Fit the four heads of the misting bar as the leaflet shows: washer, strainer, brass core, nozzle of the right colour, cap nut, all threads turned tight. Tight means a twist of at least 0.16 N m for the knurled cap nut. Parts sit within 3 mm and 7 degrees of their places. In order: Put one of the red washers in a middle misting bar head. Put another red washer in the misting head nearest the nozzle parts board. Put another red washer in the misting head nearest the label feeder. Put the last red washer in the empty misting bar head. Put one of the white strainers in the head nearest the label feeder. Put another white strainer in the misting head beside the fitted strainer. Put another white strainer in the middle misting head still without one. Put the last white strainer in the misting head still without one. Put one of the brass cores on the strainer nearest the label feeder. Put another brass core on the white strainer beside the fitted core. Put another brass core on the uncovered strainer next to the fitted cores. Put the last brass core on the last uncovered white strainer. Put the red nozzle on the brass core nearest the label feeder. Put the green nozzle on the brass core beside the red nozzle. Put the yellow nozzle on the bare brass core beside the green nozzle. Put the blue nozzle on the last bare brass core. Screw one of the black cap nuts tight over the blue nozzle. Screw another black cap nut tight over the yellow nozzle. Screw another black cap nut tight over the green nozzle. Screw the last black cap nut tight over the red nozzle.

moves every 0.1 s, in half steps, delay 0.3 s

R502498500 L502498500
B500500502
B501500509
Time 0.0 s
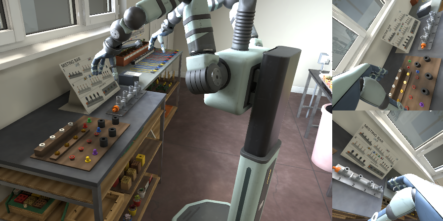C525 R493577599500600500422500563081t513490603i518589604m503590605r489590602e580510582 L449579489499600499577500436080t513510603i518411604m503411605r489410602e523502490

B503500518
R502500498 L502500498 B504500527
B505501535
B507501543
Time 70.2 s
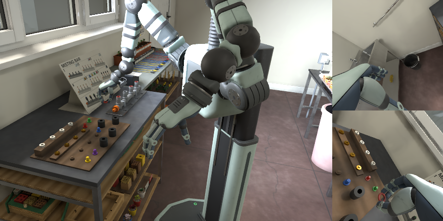C525 R434631550496600500400496499016t512524604i520553605m505553605r492534552e473517547 L505579372500600499591500541080t513510603i518411604m503411605r489410602e537502438

R526492602500520500500e500510524
R528492602500520500500e502512528
R526492602502522500500e496516522
R526492600502520500500e494516523
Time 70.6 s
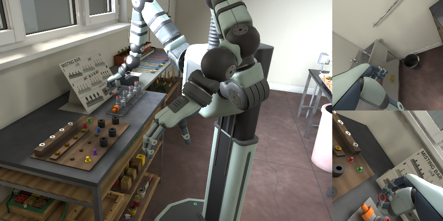C525 R439629573496600501401496516016t512524604i520553605m505553605r492534552e477516559 L505579372500600499591500541080t513510603i518411604m503411605r489410602e537502438

R525492590500518500500e502514528
R522498576500516500500
R517510559500512500500
R511522539502508502500
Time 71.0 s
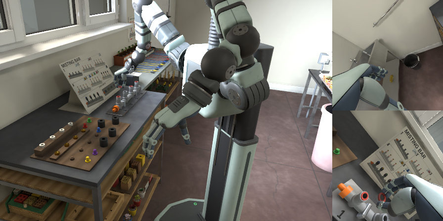C525 R444628596496600502405496531016t512524604i520553605m505553605r492534552e477519565 L505579372500600499591500541080t513510603i518411604m503411605r489410602e537502438

R508524519
R504518506500502500500
R502508500
hold
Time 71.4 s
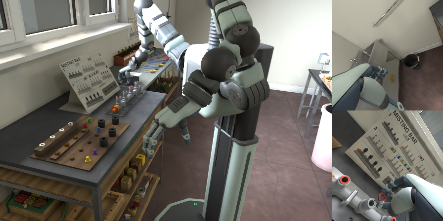C525 R448630609496600502408496540016t512524604i520553605m505553605r492534552e478524572 L505579372500600499591500541080t513510603i518411604m503411605r489410602e537502438

hold
hold
hold
hold
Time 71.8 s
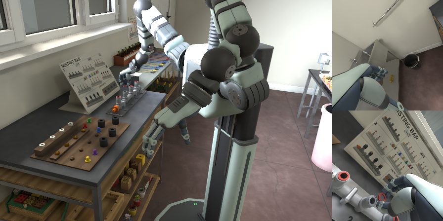C525 R448633610496600502409496540016t512524604i520553605m505553605r492534552e477526574 L505579372500600499591500541080t513510603i518411604m503411605r489410602e537502438

R502498498
hold
R504498498
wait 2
R502506500
R502516498
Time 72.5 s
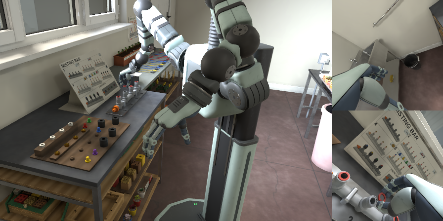C525 R448633610496600502409496540016t512524604i520553605m505553605r492534552e477526574 L505579372500600499591500541080t513510603i518411604m503411605r489410602e537502438

R502522498
R502522500
R504516500
R502510498
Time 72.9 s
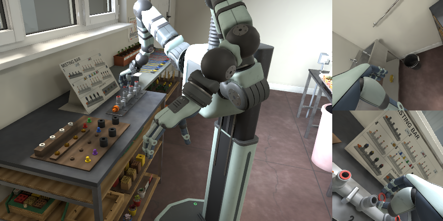C525 R448635610496600502409496540016t512524604i520553605m505553605r492534552e477527575 L505579372500600499591500541080t513510603i518411604m503411605r489410602e537502438

R502504498
hold
hold
R502498500500498500500t500501500i500499500
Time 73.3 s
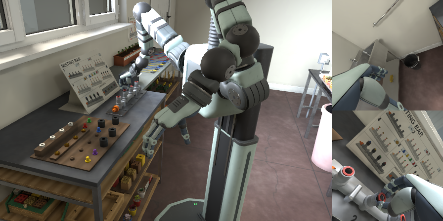C525 R448639610496600502409496540016t512524604i520553605m505553605r492534552e476530578 L505579372500600499591500541080t513510603i518411604m503411605r489410602e537502438

R502498500500496500500t500501500i500499500
Rt500499500i500501500m500501500
hold
Rt500498500i500502500m500502500
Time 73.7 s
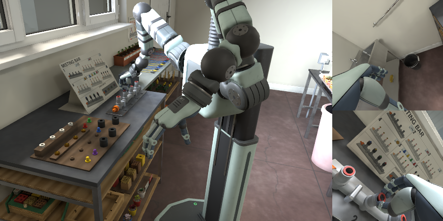C525 R448639610496600502408496539016t512524605i520553605m505553605r492534552e476530578 L505579372500600499591500541080t513510603i518411604m503411605r489410602e537502438

Rm500502500
Rt500495500i500506500m500506500
Rt500493500i500508500m500508500r500500502
Rt501495500
